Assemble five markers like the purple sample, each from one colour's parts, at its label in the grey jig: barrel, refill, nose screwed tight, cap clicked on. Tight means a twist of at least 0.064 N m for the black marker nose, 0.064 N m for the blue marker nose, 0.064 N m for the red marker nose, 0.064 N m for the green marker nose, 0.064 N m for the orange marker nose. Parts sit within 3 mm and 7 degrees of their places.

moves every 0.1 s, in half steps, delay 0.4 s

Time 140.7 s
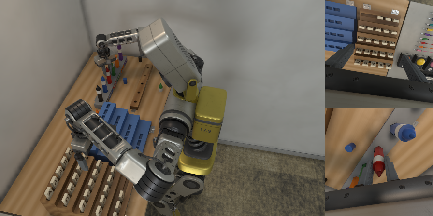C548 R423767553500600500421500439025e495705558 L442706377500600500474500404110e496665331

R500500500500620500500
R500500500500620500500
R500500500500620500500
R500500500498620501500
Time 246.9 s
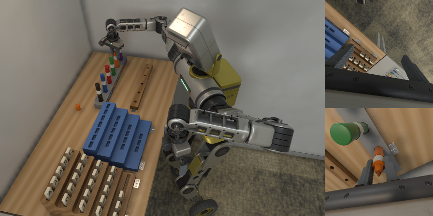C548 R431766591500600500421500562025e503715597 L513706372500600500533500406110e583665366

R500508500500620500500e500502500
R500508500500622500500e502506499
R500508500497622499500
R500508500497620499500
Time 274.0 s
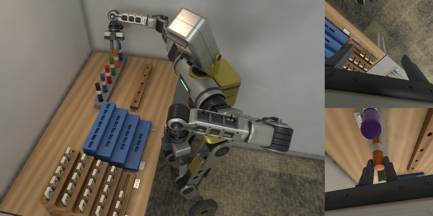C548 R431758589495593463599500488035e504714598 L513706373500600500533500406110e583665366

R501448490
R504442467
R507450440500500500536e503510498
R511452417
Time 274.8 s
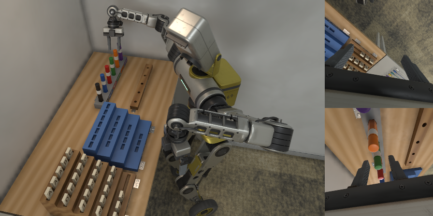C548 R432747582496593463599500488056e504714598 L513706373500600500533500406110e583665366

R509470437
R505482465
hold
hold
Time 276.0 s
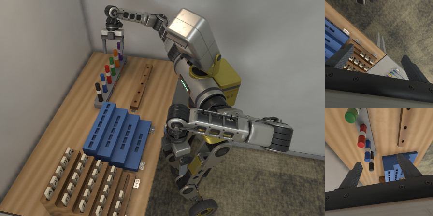C548 R436732553496593463599500488080e499711596 L513706373500600500533500406110e583665366

hold
hold
hold
hold
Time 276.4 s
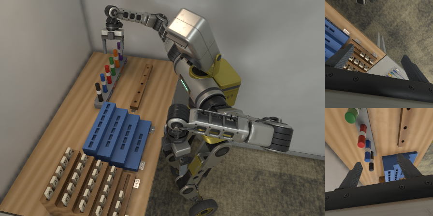C548 R436732553496593463599500488080e499711596 L513706373500600500533500406110e583665366

done
